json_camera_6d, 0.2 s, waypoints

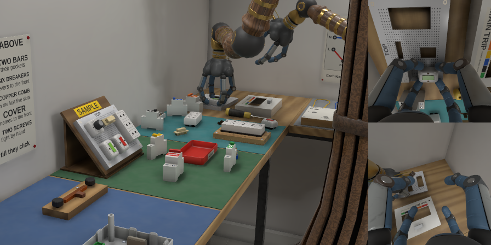R 319 -302 2127, -55 52 65, 82 46 34, 109, tips 0 -64 179, 64 0 179, 0 65 179, -64 0 179. L 135 -94 2106, -5 96 28, 95 -4 31, 53, tips 0 33 178, 34 1 178, 0 -40 179, -36 0 177. Camera 526, 3 -96 -28
{"right": {"position": [0.319, -0.302, 2.127], "rotation": [0.125, -0.724, 0.678, 0.824, 0.456, 0.335], "gripper": 0.109, "thumb": [0.000, -0.064, 0.179], "index": [0.064, 0.000, 0.179], "middle": [0.000, 0.065, 0.179], "ring": [-0.064, 0.000, 0.179]}, "left": {"position": [0.135, -0.094, 2.106], "rotation": [-0.304, -0.285, 0.909, 0.951, -0.040, 0.306], "gripper": 0.053, "thumb": [0.000, 0.033, 0.178], "index": [0.034, 0.001, 0.178], "middle": [0.000, -0.040, 0.179], "ring": [-0.036, 0.000, 0.177]}}

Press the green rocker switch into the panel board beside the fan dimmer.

{"right": {"position": [0.319, -0.302, 2.127], "rotation": [0.125, -0.725, 0.678, 0.825, 0.455, 0.336], "gripper": 0.109, "thumb": [0.000, -0.065, 0.179], "index": [0.065, 0.000, 0.179], "middle": [0.000, 0.065, 0.179], "ring": [-0.065, 0.000, 0.179]}, "left": {"position": [0.135, -0.094, 2.106], "rotation": [-0.304, -0.285, 0.909, 0.951, -0.040, 0.306], "gripper": 0.055, "thumb": [0.000, 0.034, 0.178], "index": [0.035, 0.000, 0.178], "middle": [0.000, -0.041, 0.178], "ring": [-0.038, 0.000, 0.177]}}
